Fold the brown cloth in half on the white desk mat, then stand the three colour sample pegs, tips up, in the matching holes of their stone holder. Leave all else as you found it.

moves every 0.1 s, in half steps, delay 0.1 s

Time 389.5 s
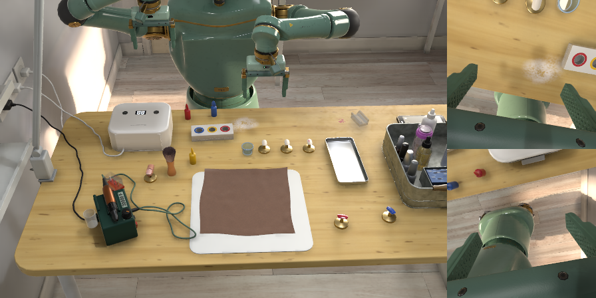C541 R440693592501600500400501497110e376668607 L527717556501600499400501497110e590674592

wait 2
Re499498502 Le500500500
Re498496503 Le499496502
Re496492505 L499500502e499494504
R500500503e495490506 Le498494506
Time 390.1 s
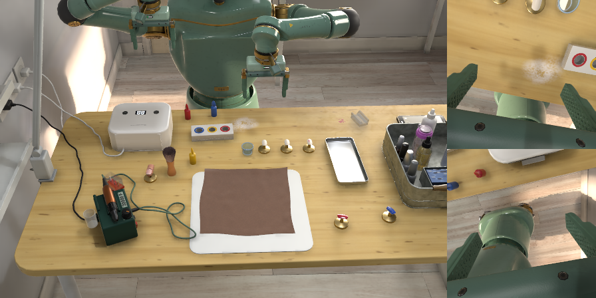C541 R440693592501600500400501497110e376667607 L527717556501600499400501497110e589673592

Re494486508 L500500503e498490506
Re494486508 Le500490507
R500502500e495484511 L500502500e498488509
Re493480512 Le497486508
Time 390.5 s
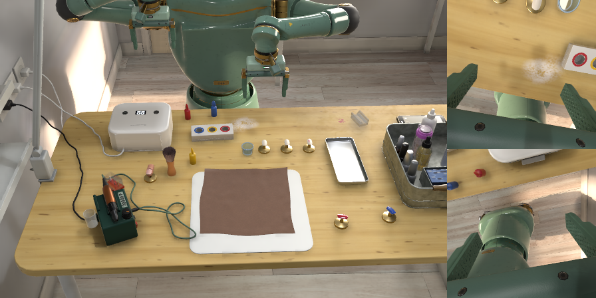C541 R440693592501600500400501497110e375664609 L527717556501600500400501497110e589671593

Re496480512 Le496486509
R500498503e495480514 Le497486510
Re495480514 Le497486510
Re496480512 Le497486510
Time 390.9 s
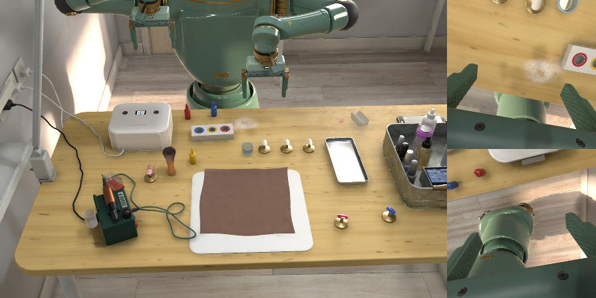C541 R441693592501600500400501497110e374660612 L527717556501600500400501497110e588668595

Re496480512 Le496486512
R500498503e497476515 Le496484512
Re497476515 L500498503e495484511
Re498478513 L499498502e495484511
